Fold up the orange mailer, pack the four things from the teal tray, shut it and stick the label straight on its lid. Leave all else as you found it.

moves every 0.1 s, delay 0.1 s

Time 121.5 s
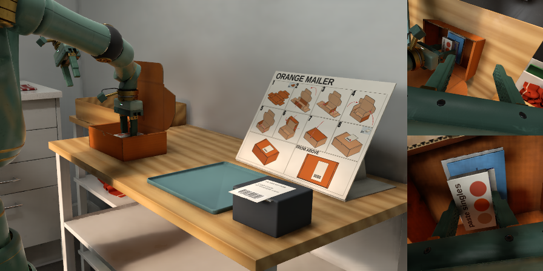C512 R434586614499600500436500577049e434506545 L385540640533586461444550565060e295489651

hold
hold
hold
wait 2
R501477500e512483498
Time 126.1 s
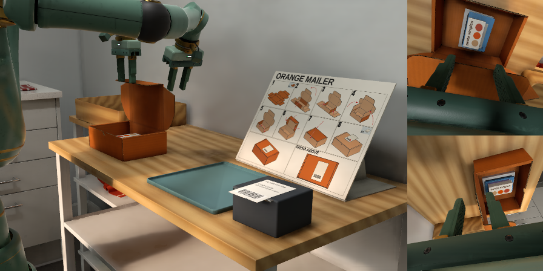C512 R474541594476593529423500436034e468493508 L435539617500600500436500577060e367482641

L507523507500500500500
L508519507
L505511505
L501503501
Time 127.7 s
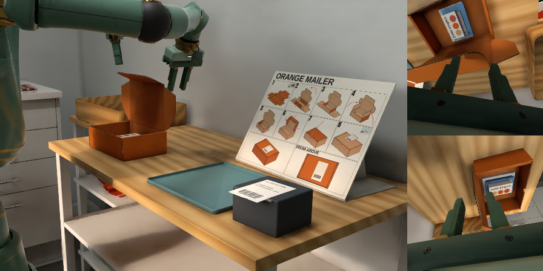C512 R475541594476593529423500436034e468493508 L424525640515599493494508600045e347485652

L487500537499534491500
L488504535499534491496
L493513532499534491500
L498523526499534490497
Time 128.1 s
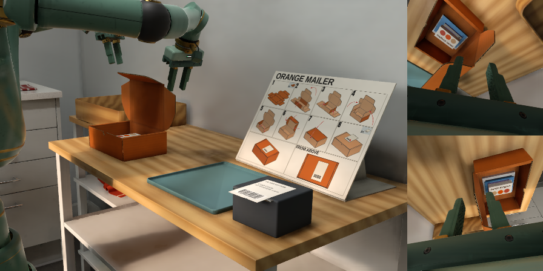C512 R475541594476593529423500436034e468493508 L418526655522596482544507590037e338491654

L506534516499530491500
L510537508500525493500
L508525502500515496500
hold
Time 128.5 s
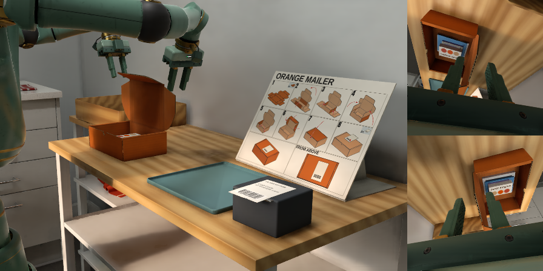C512 R475541594476593528423500436034e468493508 L420539662523593471576502565034e341500651

hold
hold
L500500499
hold
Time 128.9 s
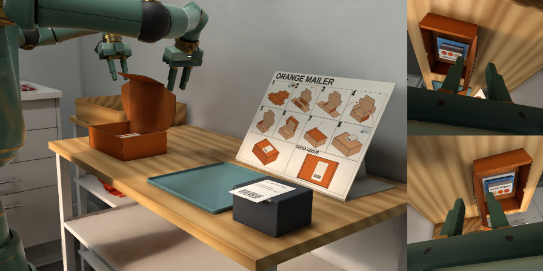C512 R475541594476593528423500436034e468493508 L421540662523593470577501564034e342502651

hold
L500499499
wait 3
R497509503 L502509496
R495517506500499501496 L504518493500500500496
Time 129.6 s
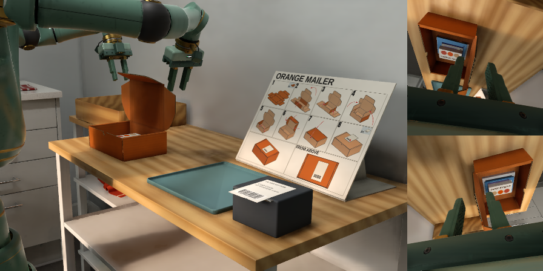C512 R475541594476593528423500436034e468493508 L421540662523593471577501564034e342502651

R495519506 L505519493
R496514504500500500494 L504514495500500500494
R497509502 L502509496
R498504501500500500476 L500504497500500500476
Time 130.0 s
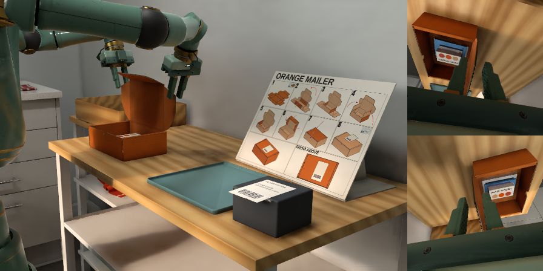C512 R473548596475593528423499436024e466497511 L423547659523593470577501564024e343506649

R499502501
hold
hold
R499501499500501500500 L500500499500498500500
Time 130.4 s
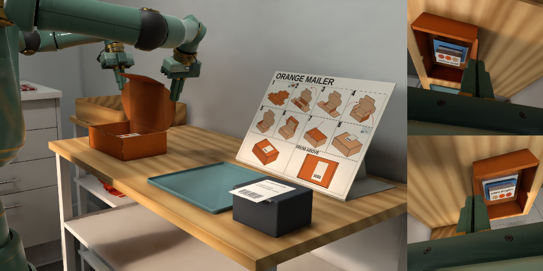C512 R472549597475593528423499436002e466497512 L423549659523593470577501564001e343506649

R496501497501508499500 L497500497501492499500
R492501495501516499500 L493500493501484499500
R487502493501525499500 L490501489501475498500
R484502493502532499500 L489501486500468498500
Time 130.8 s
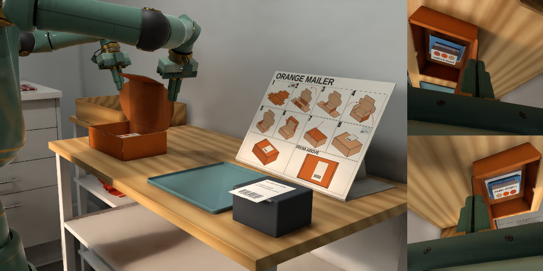C512 R470549595481593533414501449002e468497507 L421549657529593476565499576001e338507650

R480503494502538498500 L489502482500463497500
R477504495503542498500 L490503479500459497500
R475505497504542498500 L492504477500458495500e480506499
R475506499506541498500 L493505476500459494500
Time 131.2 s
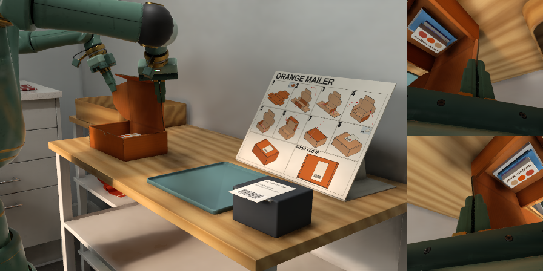C512 R464550593503591541400505496002e471495498 L417549651541591496522495597001e323508651

R475508500508540497500 L495507475500460492500
R476510502510538496500 L497508476500463489500
R479511503511534496500 L498509478500467488500
R481511503512530497500 L499509480500471488500
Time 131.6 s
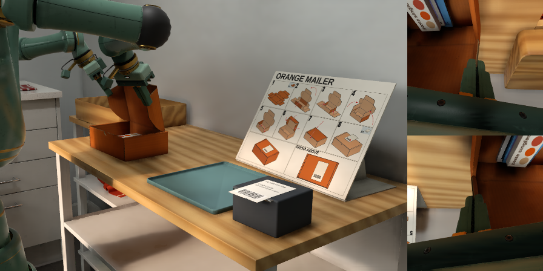C512 R454552593533584543416506553002e469496505 L415551641548584525463493592002e321513649

R484512501512523496500 L499510483500477487500
R486514499511517494500e487518519 L498511486502483486500
R487517496512510490500e488521512 L494514488506491485500
R488519494512504487500e488526506 L492517490509496484500
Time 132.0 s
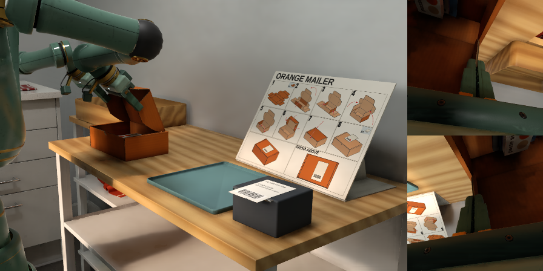C512 R447555593554572543440497580002e463504515 L415555634551572547431502573002e324524644

R489521492512500485500e486533500 L491519492511500484500
R491522492511499484500e484540493 L491519493512501485500
R492522493510498484500e482543489 L492519495512502486500
R493521493509498484500e480541487 L493519496512502487500
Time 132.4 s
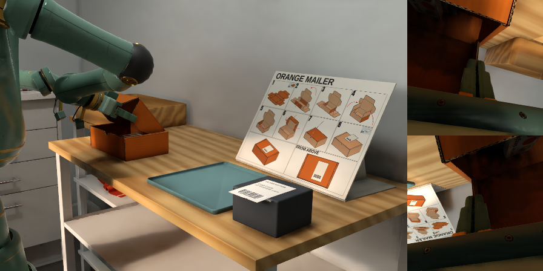C512 R443564590570546555441494580002e458517514 L411563631566545560430506572002e316531638

R495520494509498485500e481534488 L494518497512502488500
R497518495508499488500e483525491 L496516497510502490512
R498512497505499493500e489515495 L498510498506502494500
R498505498501500498500
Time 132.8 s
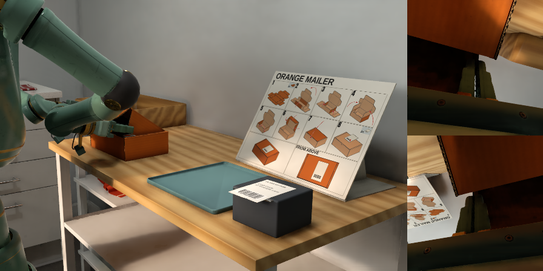C512 R441571589576522561438495579002e450531510 L409571629573523564434504575014e313536634

R499502499 L499500500500500500500
L498499499
L493498493
L486495492499500501500
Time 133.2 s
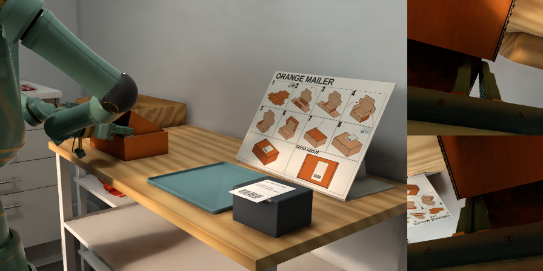C512 R441571588576521561438495578002e449533509 L408570629574522564434504575014e312536634

L479490511496500506500
L477486534492501511500e474458528
L484484546486501519500e480443535
L495485545481501526512
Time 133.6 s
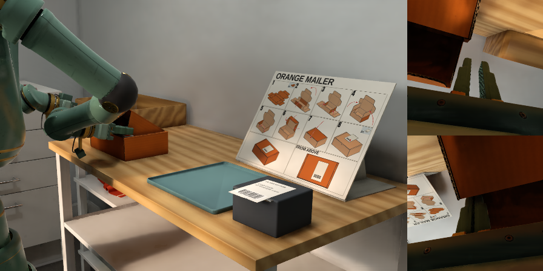C512 R441571588576521561438495578002e449532509 L400566636571535561434503575013e305528639

L511486535479502529500
L525488526479502527520
L535488520478501527500
L540488516477501530517
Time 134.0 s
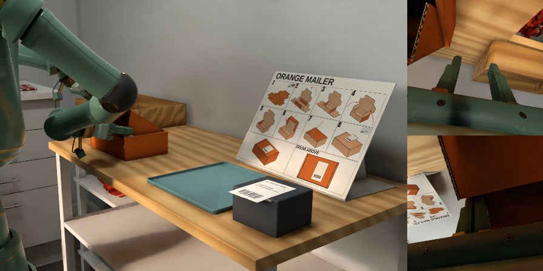C512 R441571588576521561438496578002e449532509 L406561651550575543434501575042e308510649

L541490497476502531500
L538493475476502530517
L535496459480502525500
L533498453486501518503
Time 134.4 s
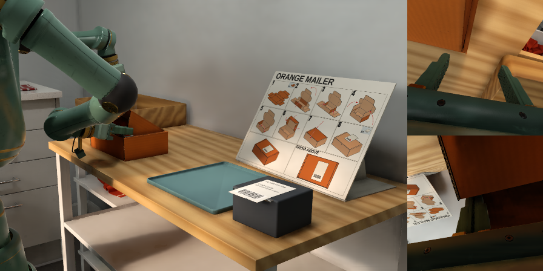C512 R441571588576521561438496578002e449533509 L421558650518597515435500576076e339505650

L533503452492500511500
L533507453
L527516463
L516525478
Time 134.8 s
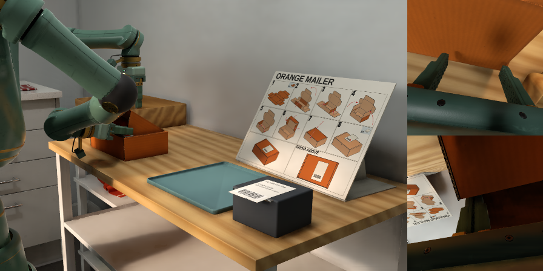C512 R441571588576521561438496578002e449533509 L437559628500600500436500577079e364503640

L505524491
L499515496
L498507498
hold
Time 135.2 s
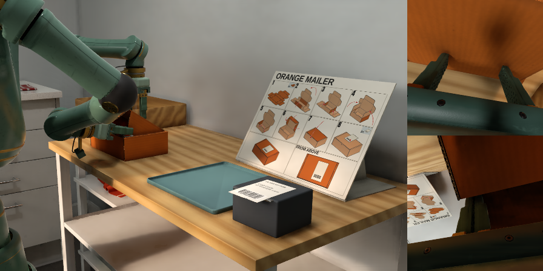C512 R441571588576521561438496578002e449533509 L440567624500600500436500577079e369507635

hold
R500501500499500501512
hold
hold
hold
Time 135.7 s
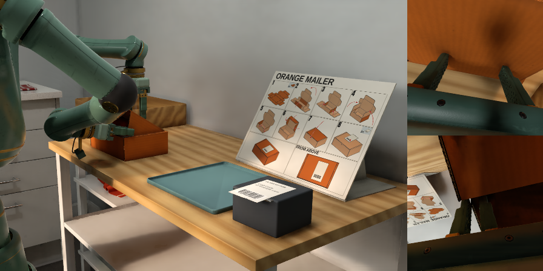C512 R441572588576521561438496578014e449532509 L440567624500600501436500577079e369508635

R497499498
R490497493e496509491
R489495487498500503500e498511483
R502492480492500510500e513497477
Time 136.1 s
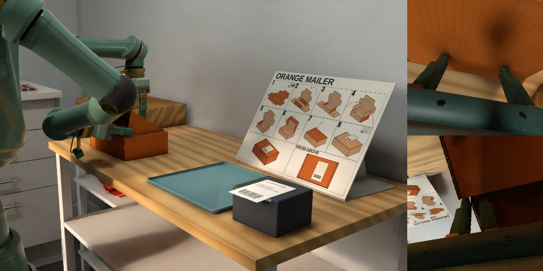C512 R439571587576522561438496578014e448534508 L440567624500600501436500577079e369508635

R513489476486499517500e526481474
R511487477481499523500e527475477
R500486480478499526496e521477484
R487484484477498527500e513483496
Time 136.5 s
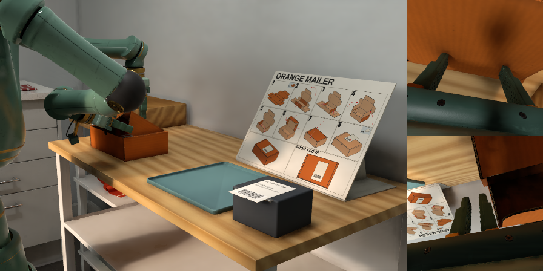C512 R441568579570544557438497578014e456529498 L440567624500600501436500577079e369508635

R477483489478498526500e506487510
R469482500483499520500e499491526
R464484513488499513491e492493540
R464494530494500506500
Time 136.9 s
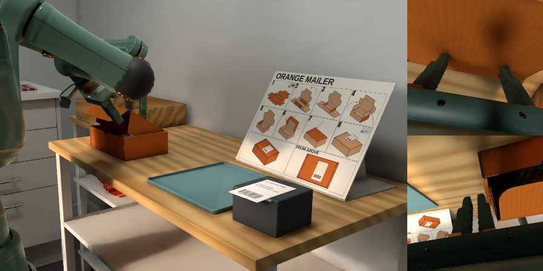C512 R434560574543582537436499577010e459523501 L440567624500600501436500577079e369508635

R469501536
R482502523
hold
R500500500
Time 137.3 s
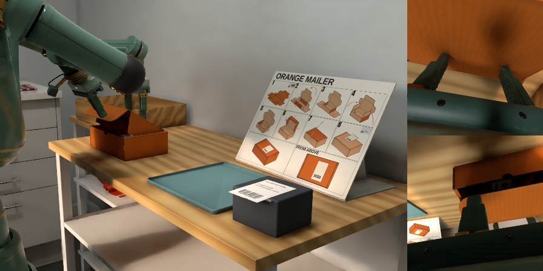C512 R421559585539586532436500577000e452523517 L440567624500600500436500577079e369508635

hold
R502501502
R507507507
R511512510
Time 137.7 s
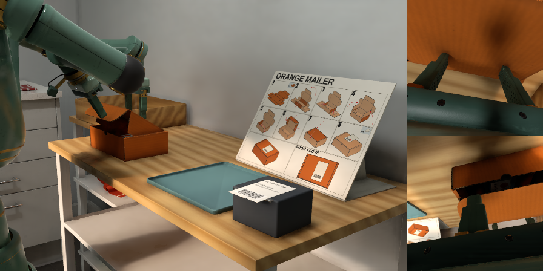C512 R422560585539586532436500577000e452523517 L440567624500600501436500577079e369508635

R510513509
R508511507
R509510506
R509508506
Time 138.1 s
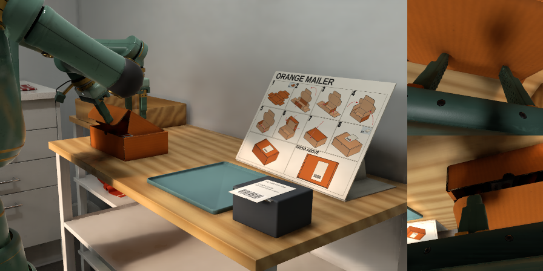C512 R425564589539586532436500577000e451525516 L440567624500600501436500577079e369508635

R510506507
R508507506 L499503500
R504511503 L498506500
R499515500 L497509501
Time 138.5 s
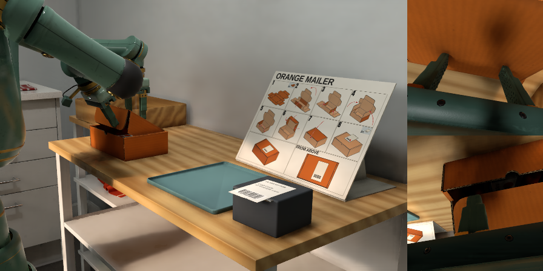C512 R429568592539586532436500577000e451525516 L440567624500600501436500577079e369508635

R497516498 L497510501
R495513496 L498508500
R493505494 L498508499
R495496486 L498509499
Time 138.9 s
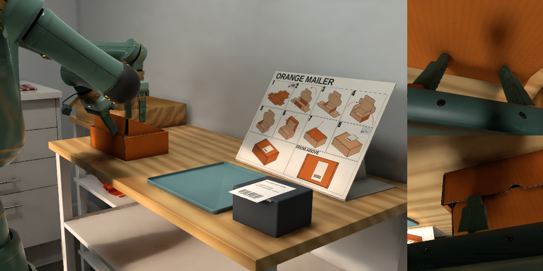C512 R428574591539586532436500577000e450528515 L439570624500600500436500577079e368509635

R507486467 L497510499
R523482451500499500500 L498511499
R535486444498497497500e529485444 L498512499
R540491444496494493510e526481441 L499511500
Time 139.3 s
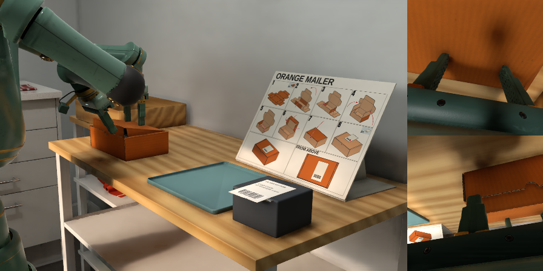C512 R431570579539586533435500576000e455528504 L439573623500600500436500577079e368511634

R543494445493489485508e520479442 L499510500
R545495444490484479510e514477441 L499508501
R544495444488482477500e508474440 L499506501
R543496443488482476503e503471436 L498502501500503500494
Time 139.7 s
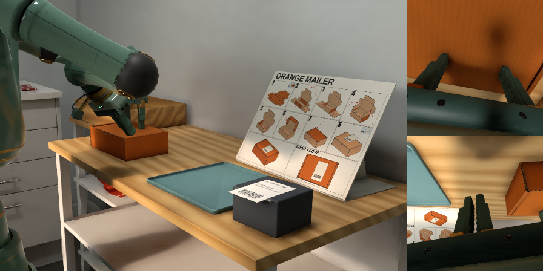C512 R449567556550580533426519565010e465519479 L438575623500600501436500577079e368512634

R540497443489482476500e495470434 L495488504500511500500
R537498442489482476504e487469433 L492475507499521500489
R533498441489482477500e478467434 L490471509499530500500
R530499440490482477504e470467436 L489476510500536500490
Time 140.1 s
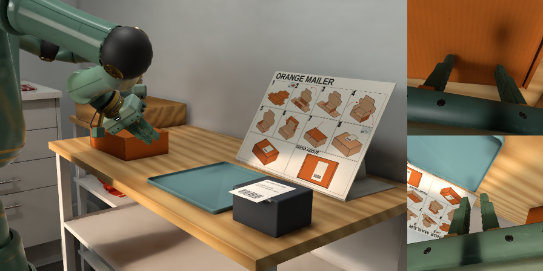C512 R465566535565567537424550542017e464506451 L437572624500600501445499584063e365510637

R530499439490482476500e465468443 L488480511500538500500
R530499441490482476504 L488482512500537500489
R529499442489481476500 L488482512500537500500
R528499440489481476504 L487482512501538500490
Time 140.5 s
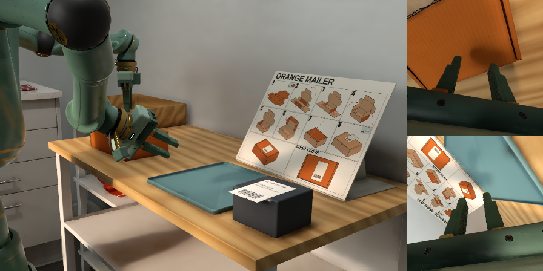C512 R481565507575546548443581511025e450493427 L432561629501600500500500600042e360507641

R528499440489481476500 L487482512501538500500
R527500441490483479500 L487483513500538501490
R527501440493488486500 L487483513500538501500
R528501440497494493500 L488485511500534500500
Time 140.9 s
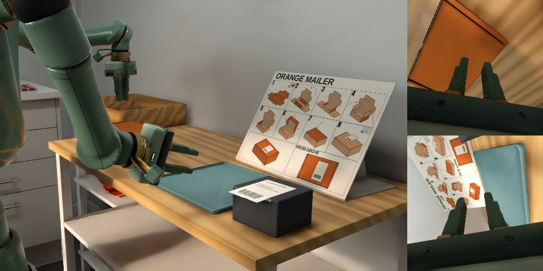C512 R494566482573529563474596486029e440485417 L427554634501600500554499584022e355505645

R529501440 L493491506500520500500
R527501444
R522501455 L500500500
R515501471
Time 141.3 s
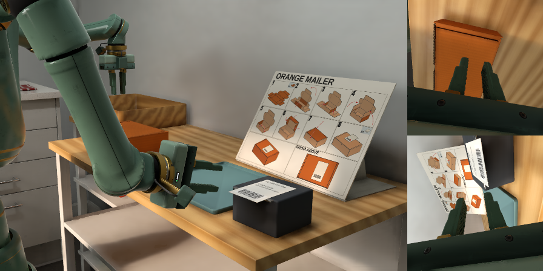C512 R506567457570526566480596482029e440485417 L423550637501600500578499563022e352504647

R507500487
hold
hold
hold
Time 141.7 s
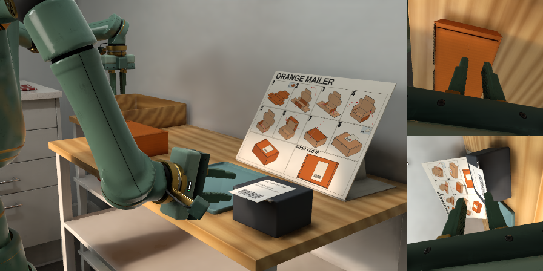C512 R510567449570526566480596483029e442487418 L423550637500600500577500564022e352504647

R510510512500501499500
R519520523499501499500
R520518524499501499500
R515509516
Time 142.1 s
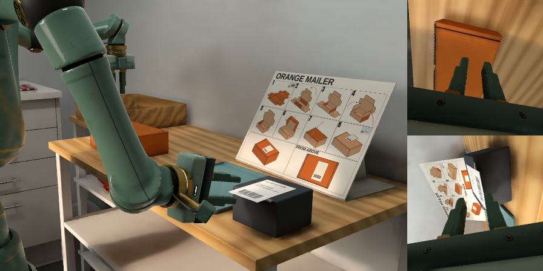C512 R514572454571526565481597483029e446491422 L423550637500600500577500564022e352504647

R508503508
R502500503500500500471
hold
hold
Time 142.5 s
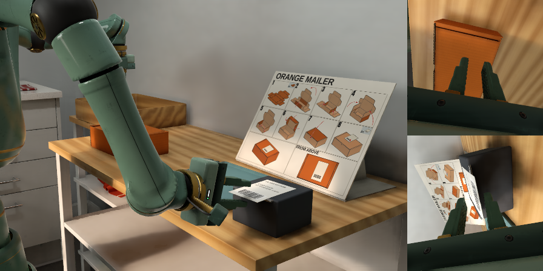C512 R518574459572526565481597482028e448494425 L423550637500600500577500564022e352504647

hold
R499499500
R498489499
R497475500
